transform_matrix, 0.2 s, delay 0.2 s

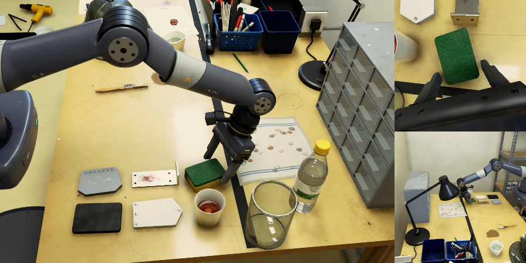R 630 -40 795, -38 -13 -92, -34 94 1, 80. Camera 447 -736 1602, 13 71 -69, 99 -13 5
matrix: -0.861 -0.342 -0.375 0.630 -0.317 0.939 -0.130 -0.040 0.397 0.007 -0.918 0.795; gripper: 0.080

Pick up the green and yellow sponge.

matrix: -0.863 -0.339 -0.375 0.628 -0.314 0.941 -0.129 -0.041 0.396 0.006 -0.918 0.781; gripper: 0.040
